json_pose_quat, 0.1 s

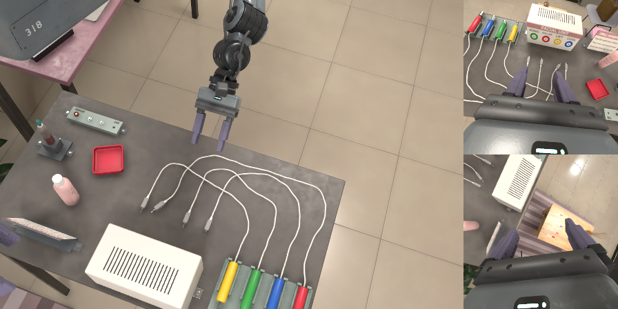R 344 -396 1025, 47 14 -87, 78 -53 34, 94. L 393 70 879, 29 -75 -60, -93 -36 0, 52. Base. Camera 772 -318 1833, -29 37 -88, 77 64 2
{"right": {"position": [0.344, -0.396, 1.025], "rotation": [0.058, 0.840, 0.479, 0.249], "gripper": 0.094}, "left": {"position": [0.393, 0.070, 0.879], "rotation": [0.252, 0.738, -0.504, 0.370], "gripper": 0.052}, "base": [0.000, 0.000, 0.000]}

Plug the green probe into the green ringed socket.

{"left": {"position": [0.390, 0.069, 0.877], "rotation": [0.254, 0.739, -0.501, 0.373]}}
